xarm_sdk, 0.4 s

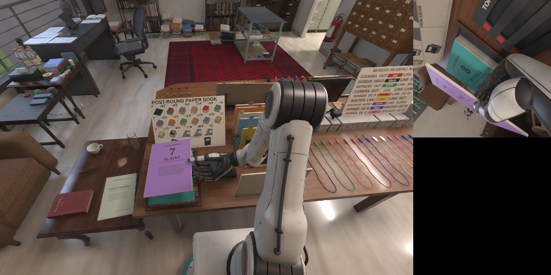R 495 187 122, 3 98 18, 9 17 -98, 0, tips 21 55 176, 30 77 178, 6 76 176, -18 73 172, -39 77 155. Base. Camera 21 150 802, 68 -5 -73, -8 -100 0
arm.set_servo_cartesian([495.0, 186.7, 121.8, -79.9, -4.5, -2.6])
arm.set_gripper_position(0)
arm.move_thumb(21.4, 55.2, 176.1)
arm.move_index(29.8, 77.2, 177.7)
arm.move_middle(6.1, 75.8, 176.1)
arm.move_ring(-17.8, 73.3, 172.4)
arm.move_little(-39.2, 76.5, 154.6)
base.move(0.0, 0.0, 0.0)

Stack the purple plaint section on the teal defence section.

arm.set_servo_cartesian([493.9, 185.0, 112.1, -79.1, -4.6, -3.0])
arm.move_thumb(23.1, 82.8, 164.7)
arm.move_index(28.7, 63.1, 172.3)
arm.move_middle(6.1, 70.7, 174.6)
arm.move_ring(-17.4, 71.0, 171.5)
base.move(0.1, 0.0, 0.0)
